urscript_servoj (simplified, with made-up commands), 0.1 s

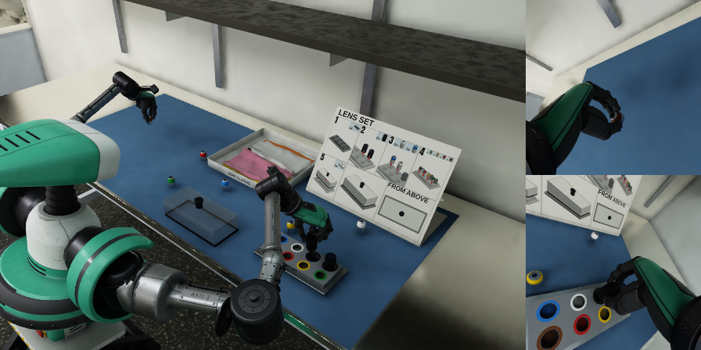R joints 106 73 -85 114 -122 91 -103, 531 -361 95, 4 -1 -100, 77 -64 4, 22, tips 15 29 124, 24 66 126, 6 65 125, -10 43 56, -22 42 51. L joints 89 56 -52 63 51 -77 28, 655 513 119, 4 3 -100, -88 -47 -5, 17, tips 14 -30 124, 23 -60 125, 6 -63 125, -10 -43 56, -22 -42 51. Torso joints 207. Base. Camera -241 -873 906, 62 55 -55, 66 -75 0
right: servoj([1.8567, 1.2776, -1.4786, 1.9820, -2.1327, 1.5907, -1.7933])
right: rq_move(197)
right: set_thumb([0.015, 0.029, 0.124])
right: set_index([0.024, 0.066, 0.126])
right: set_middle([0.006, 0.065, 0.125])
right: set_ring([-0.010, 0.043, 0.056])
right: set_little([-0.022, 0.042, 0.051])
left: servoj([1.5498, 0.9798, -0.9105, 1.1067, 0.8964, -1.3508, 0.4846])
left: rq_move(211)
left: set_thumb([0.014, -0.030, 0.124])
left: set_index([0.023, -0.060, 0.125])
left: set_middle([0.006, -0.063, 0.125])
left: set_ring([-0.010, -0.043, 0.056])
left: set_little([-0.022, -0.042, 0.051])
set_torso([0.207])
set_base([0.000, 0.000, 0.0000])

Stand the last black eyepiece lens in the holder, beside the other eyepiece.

right: servoj([1.8409, 1.2932, -1.4856, 1.9834, -2.1446, 1.5674, -1.7952])
right: rq_move(236)
right: set_thumb([0.016, 0.040, 0.122])
right: set_index([0.023, 0.060, 0.124])
right: set_middle([0.006, 0.060, 0.124])
right: set_ring([-0.011, 0.043, 0.055])
left: rq_move(250)
left: set_thumb([0.015, -0.041, 0.121])
left: set_index([0.022, -0.054, 0.123])
left: set_middle([0.006, -0.058, 0.123])
left: set_ring([-0.010, -0.043, 0.055])
left: set_little([-0.021, -0.041, 0.051])
